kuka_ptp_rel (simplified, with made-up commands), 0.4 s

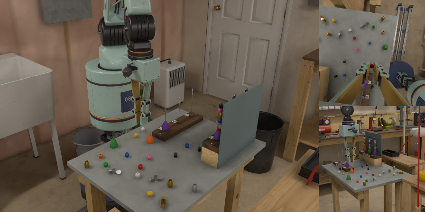R joints 30 29 127 -2 24 61, 539 -301 116, 1 -2 -100, -100 0 -1, 15. Torso joints 147. Camera 1332 -1043 682, -62 66 -43, 73 69 1

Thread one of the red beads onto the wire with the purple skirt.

PTP_REL {A1 -6.48, A2 -5.48, A3 0.51, A4 0.03, A5 4.99, A6 6.45}
GRIP(10.3)
